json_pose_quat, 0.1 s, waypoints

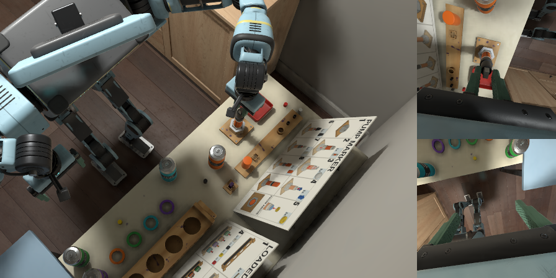R 332 -276 281, 0 0 -100, 0 -100 0, 110. L 514 235 160, 0 0 -100, -100 4 0, 22. Base. Camera 765 -255 1328, -21 28 -94, 74 67 3
{"right": {"position": [0.332, -0.276, 0.281], "rotation": [0.000, -1.000, 0.000, 0.000], "gripper": 0.110}, "left": {"position": [0.514, 0.235, 0.160], "rotation": [0.000, 0.693, -0.721, 0.002], "gripper": 0.022}, "base": [0.000, 0.000, 0.000]}

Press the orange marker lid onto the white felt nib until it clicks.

{"right": {"position": [0.333, -0.276, 0.281]}, "left": {"rotation": [-0.001, 0.692, -0.722, 0.001]}}
